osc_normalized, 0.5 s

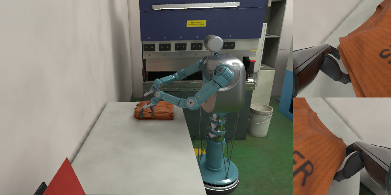R 616 -222 46, -1 0 -100, 100 -3 -1, 76, tips 15 1 124, 19 92 125, 4 92 125. L 613 75 46, 1 1 -100, -100 1 -1, 76, tips 15 -2 124, 19 -92 125, 4 -92 125. Base. Camera 558 1710 811, 3 -94 -34, -100 -2 -3

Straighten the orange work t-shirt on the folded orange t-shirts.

[0.003, 0.008, 0.002, 0.000, -0.008, -0.002, -0.58, 0.000, 0.000, 0.000, 0.010, -0.004, -0.001, 0.000, 0.000, 0.000, -0.003, -0.009, 0.002, 0.000, 0.000, 0.000, -0.58, 0.000, 0.000, 0.000, 0.012, 0.001, 0.005, 0.000, 0.000, 0.000, 0.000, 0.000, 0.000]
